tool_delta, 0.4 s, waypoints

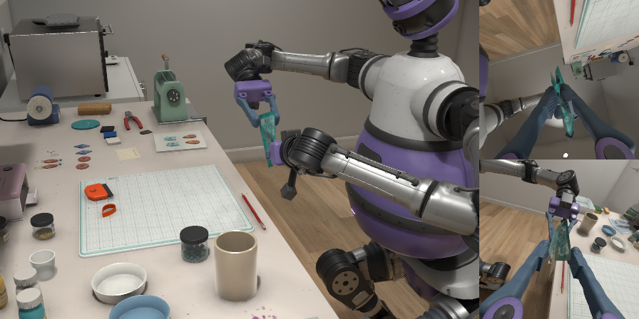R 57 379 1129, 25 37 -89, -96 0 -27, 30. L 79 432 1052, -26 37 89, -96 0 -28, 1. Camera 570, 0 39 92, 100 0 0

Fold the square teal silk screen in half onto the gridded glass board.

R481537448482499507510 L501542481494507514499
